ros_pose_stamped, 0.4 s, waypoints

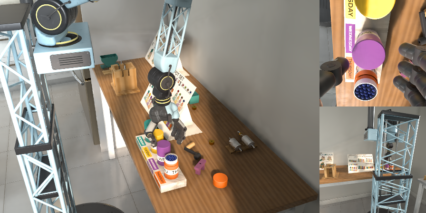R 419 -185 159, 4 1 -100, 99 15 4, 78, tips 0 -50 176, 30 48 178, 0 51 178, -30 48 178. Base. Camera 157 -1294 969, 18 85 -50, 97 -23 -3
pose: {position: {x: 0.4187, y: -0.1848, z: 0.1594}, orientation: {x: 0.651, y: 0.759, z: 0.018, w: 0.010}}
gripper: {position: 0.0778}
thumb: {thumb_x: 0.0000, thumb_y: -0.0497, thumb_z: 0.1758}
index: {index_x: 0.0303, index_y: 0.0481, index_z: 0.1782}
middle: {middle_x: 0.0000, middle_y: 0.0514, middle_z: 0.1781}
ring: {ring_x: -0.0303, ring_y: 0.0476, ring_z: 0.1780}
base: {forward: 0.0000, left: 0.0000, turn_left: 0.000}

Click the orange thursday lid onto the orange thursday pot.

pose: {position: {x: 0.4971, y: -0.2329, z: 0.1743}, orientation: {x: 0.651, y: 0.759, z: 0.014, w: 0.004}}
gripper: {position: 0.0755}
thumb: {thumb_x: 0.0000, thumb_y: -0.0498, thumb_z: 0.1758}
index: {index_x: 0.0303, index_y: 0.0480, index_z: 0.1783}
middle: {middle_x: 0.0000, middle_y: 0.0484, middle_z: 0.1781}
ring: {ring_x: -0.0303, ring_y: 0.0475, ring_z: 0.1780}
base: {forward: 0.0001, left: 0.0000, turn_left: 0.000}
